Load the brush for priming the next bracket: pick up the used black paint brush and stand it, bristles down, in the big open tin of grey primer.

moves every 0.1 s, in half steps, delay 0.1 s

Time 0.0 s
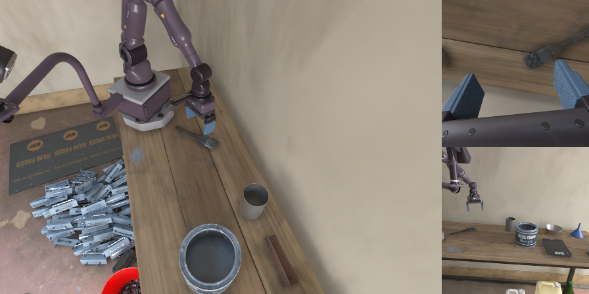C552 R490650390497599488438508578094e448552432

hold
R491510516500506500500
R478526540500514498460
R466540560503530496460
R459550571505548493479
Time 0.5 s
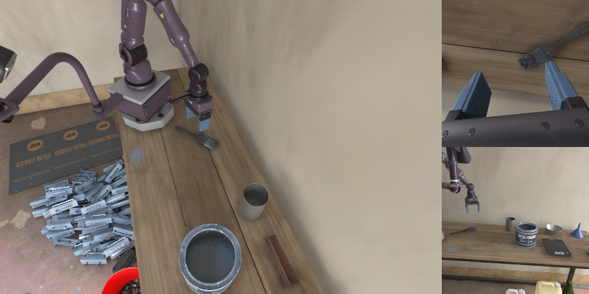C552 R487654395497599489444508583062e447552433

R457556573505562493500
R462558568505570493500
R467558561507572493500
R473560554507572493500
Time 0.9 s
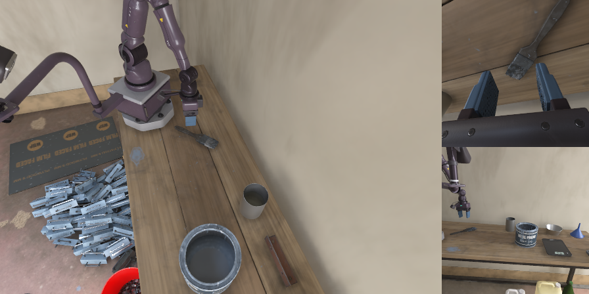C552 R477668412499600494495506600052e451552436

R478564547507568495500
R482570539507564497500
R486568530506550499500
R488558520504530499500
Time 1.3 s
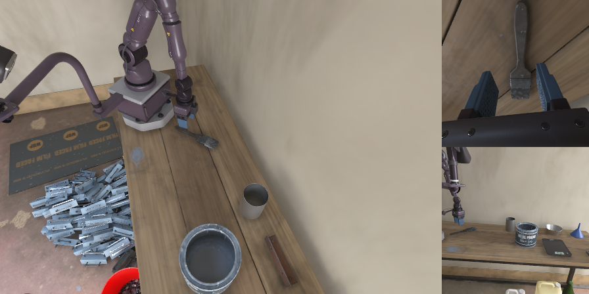C552 R473682420500600499540501592052e462560430

R492538511502514498500
R497514505
hold
hold
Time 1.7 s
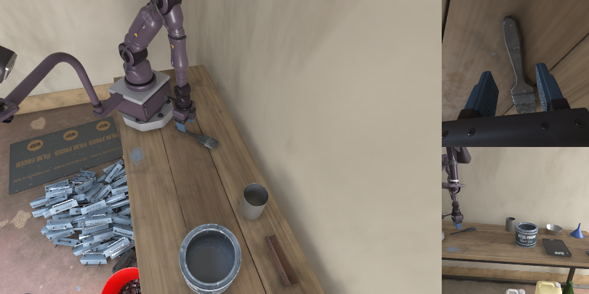C552 R472687422500600500546500589052e466564426

R500504500
R498520502
R495538503
R495546505500500502500
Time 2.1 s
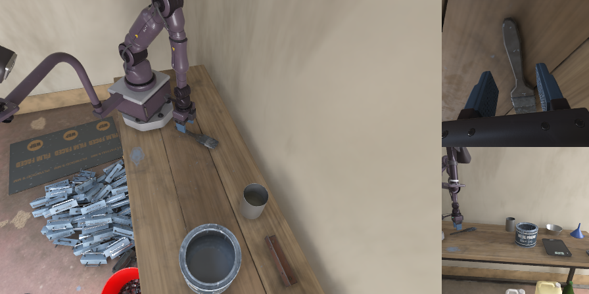C552 R472690422500600500546500589052e467565425

R497544504
R498534502
R498524500
R500512500
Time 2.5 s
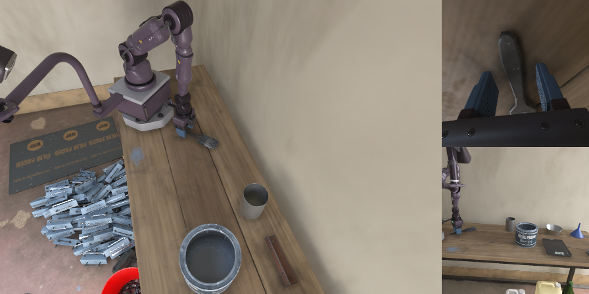C552 R471699423499600500546500589052e474574420

hold
R500500500
R500500500500500500461
hold
R500502500
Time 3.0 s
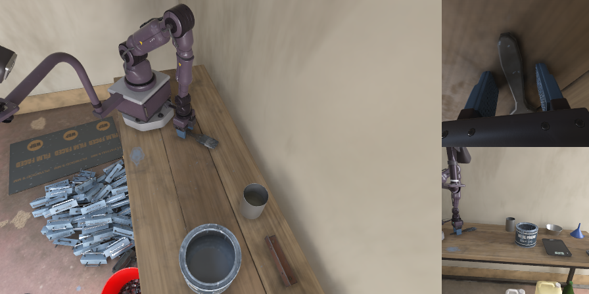C552 R471700423500600500546500589051e475576419

hold
hold
hold
R500500500500500500492
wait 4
R502474492
R502446482
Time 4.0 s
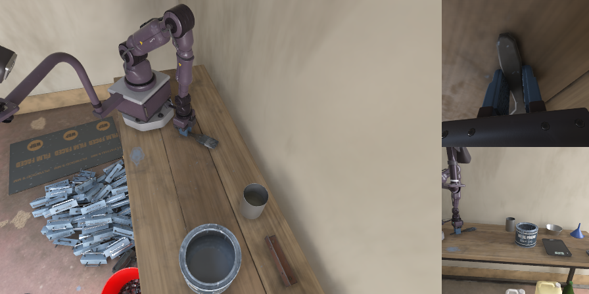C552 R471699423499600500546500589020e473574419

R508426461495492497500
R514420438487480495500
R521422416479466494500
R526428401473454493500
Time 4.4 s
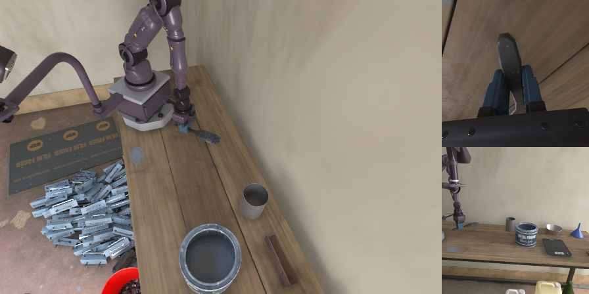C552 R473685415502600496539503592020e464563426

R530434392469448494500
R530440390464446497500
R531442388459444500500
R532442388456444504500
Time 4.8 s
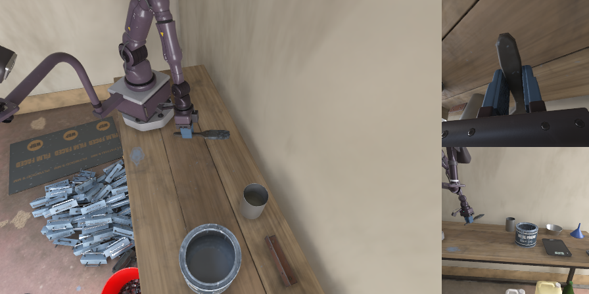C552 R479671392511597476504523597020e455556430

R532444390454444507500
R532444392453446509500
R529442394453450513500
R527442395452452515500
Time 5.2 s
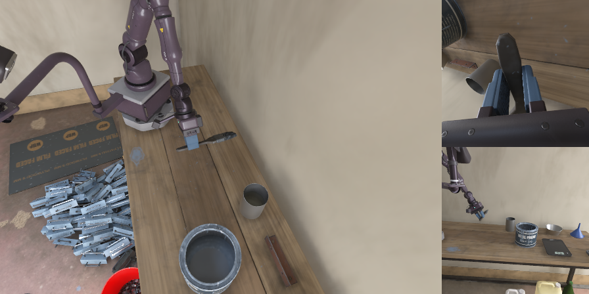C552 R486659369522585453465552578020e456556431

R529442398449454518500
R528440400449456522500
R528438402446458524500
R524438401446462526500e555542493
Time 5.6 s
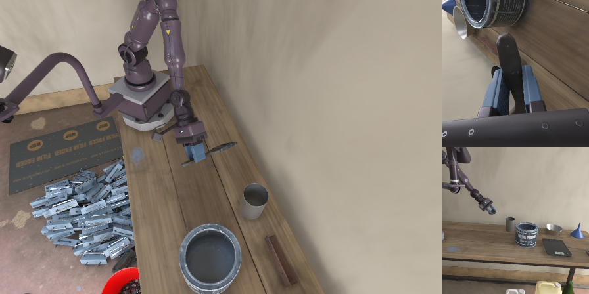C552 R492646347530568434435566538020e464560431

R523438403445466530500e558552487
R521440404443470531500e560562483
R521440404443474531500
R522440402442476533500
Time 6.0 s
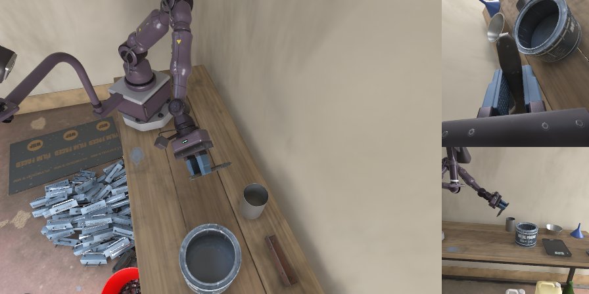C552 R496633325537546419417556493020e475571428

R520442400442480535500
R518446398442484535500
R516460397447490532500
R516476401456494526500
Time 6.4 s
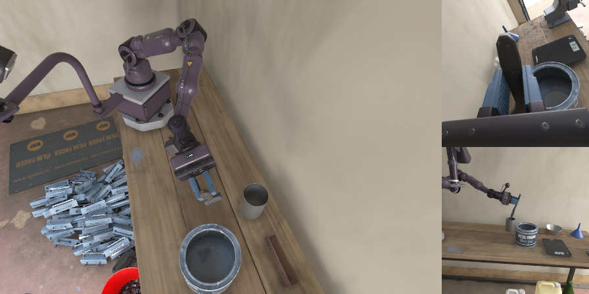C552 R500620304541520411410523463020e484589419

R512494419472496517500
R508508440486498507500
R502510468
R500506488
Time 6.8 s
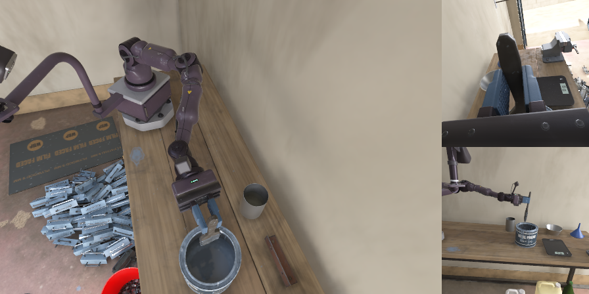C552 R503618285543505410410500457020e480606403

hold
R500502500500500500500
R500506502
R499526506
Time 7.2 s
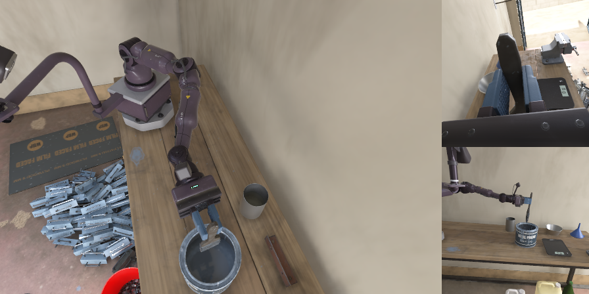C552 R503618285543505410410500457020e480607403

R496552511498500500500
R492570521495500497500
R488578528489500494500
R485582536483500493500
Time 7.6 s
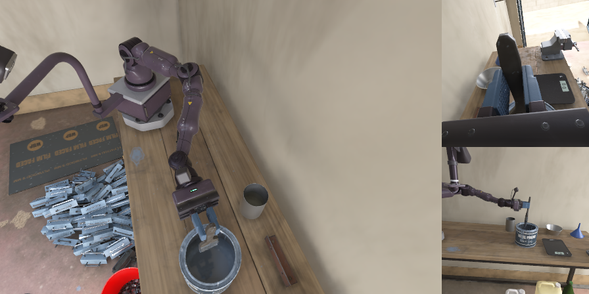C552 R502628287543503410410500457020e483613405

R482582539481500492500
R483576535483500493500
R486572528487500493500
R490564520491500496500
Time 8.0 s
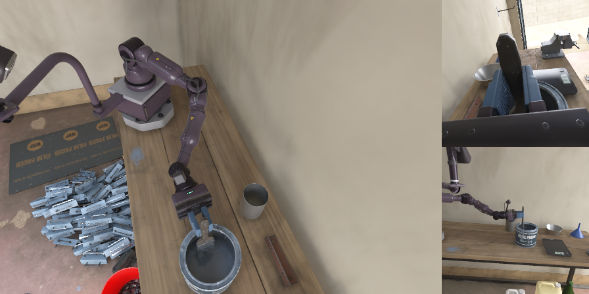C552 R498645295543490410410500457020e487631411

R493556513495500497500
R499542506
R500530500
R498514500
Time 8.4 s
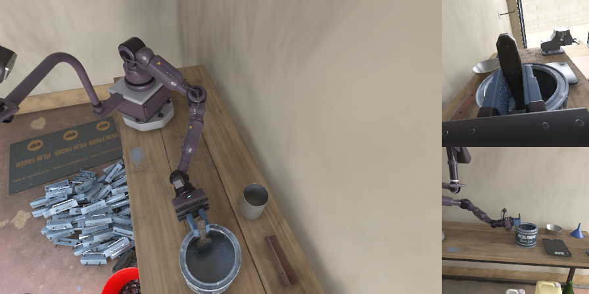C552 R497657298542484411410500457020e486640412

hold
R500500500
hold
R500500500500502500517
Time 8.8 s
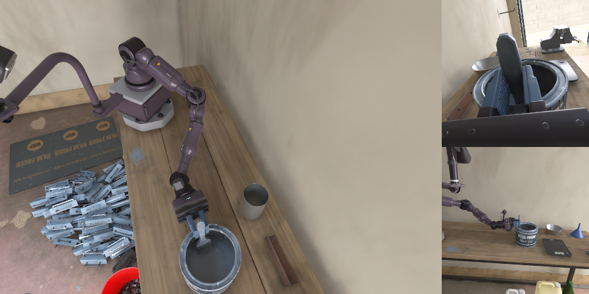C552 R497659298542485411410500457020e485641412

R500500500
R500500500500500500500
hold
R500498502
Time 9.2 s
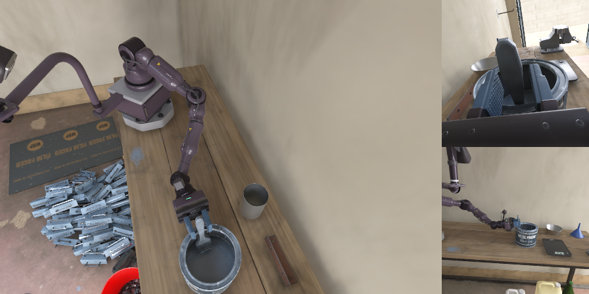C552 R497659298542485410409500458037e485641412

R492494519
R482486541
R474476558
R470466567
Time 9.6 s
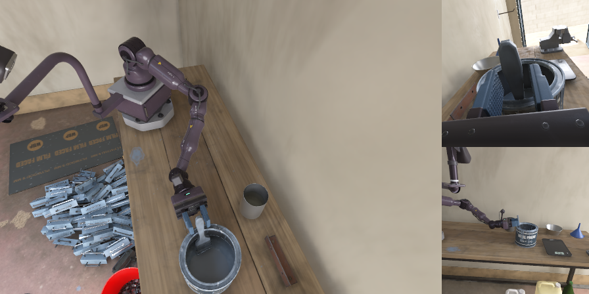C552 R495657303542485411409500458037e488640416

R468458569
R468452567
R472454560
R476460550
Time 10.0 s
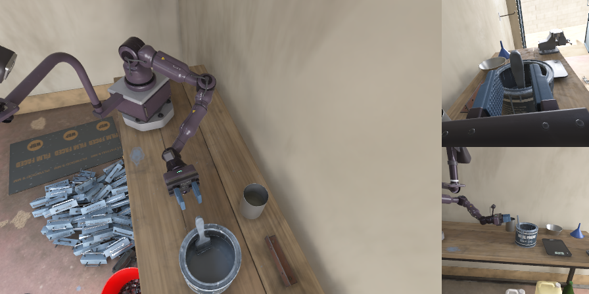C552 R487647319542485410409500458037e495634430

R486474530
hold
hold
hold
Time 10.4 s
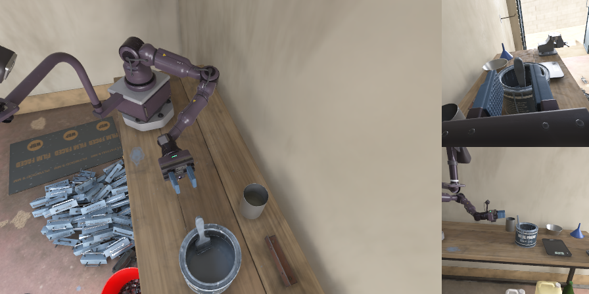C552 R485643324542485410409500458037e497632433

hold
hold
hold
hold
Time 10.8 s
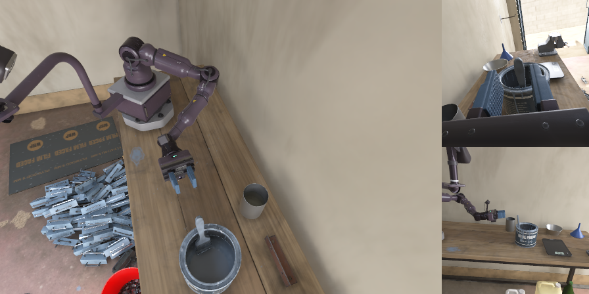C552 R485643324542485411409500458037e497632433

hold
hold
hold
hold
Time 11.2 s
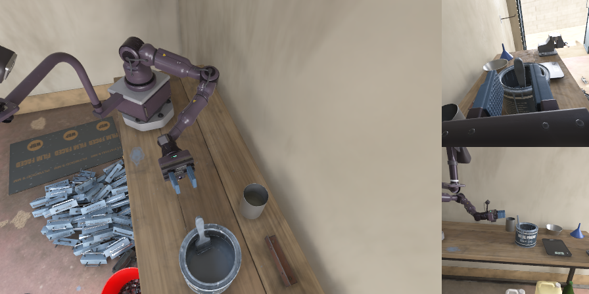C552 R485643324542485411409500458037e497632433

hold
hold
hold
hold
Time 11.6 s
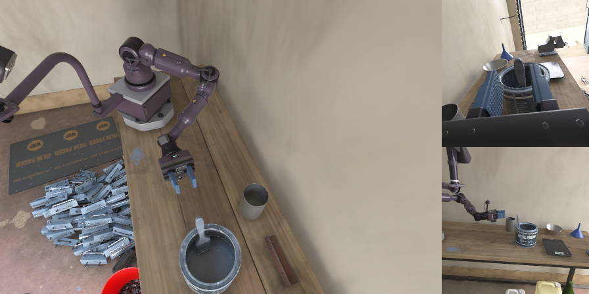C552 R485643324542485411409500458037e497632433

hold
hold
hold
hold
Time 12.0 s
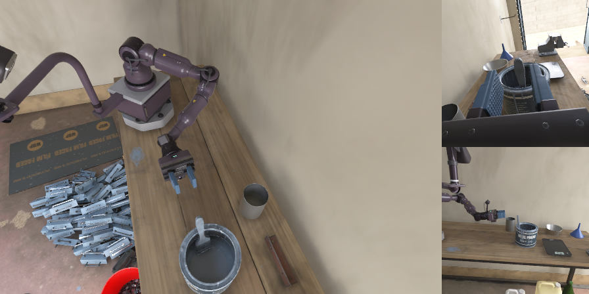C552 R485643324542485411409500458037e497632433

done
